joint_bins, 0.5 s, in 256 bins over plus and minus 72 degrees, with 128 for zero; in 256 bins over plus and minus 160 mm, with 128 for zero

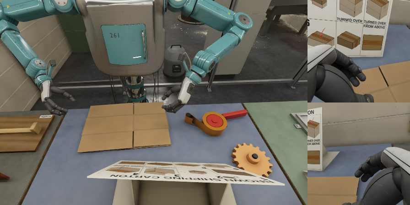R joints 28 87 -72 124 111 11 12, 366 -253 137, 13 76 -63, 99 -14 3, 54, tips 16 15 124, 21 83 126, 4 86 125. L joints 31 69 -51 123 67 -36 71, 394 173 161, -16 -75 -64, -96 -3 28, 26, tips 15 -26 125, 21 -67 126, 4 -68 125. Torso joints 380. Base. Camera 839 125 616, -70 0 -71, 2 100 -2

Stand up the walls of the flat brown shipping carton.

152 125 108 121 35 119 216 178 128 128 128 128 128 128 128 128 128 125 136 124 128 135 138 111 59 128 127 128 128 128 128 128 129 128 123 128 128 128
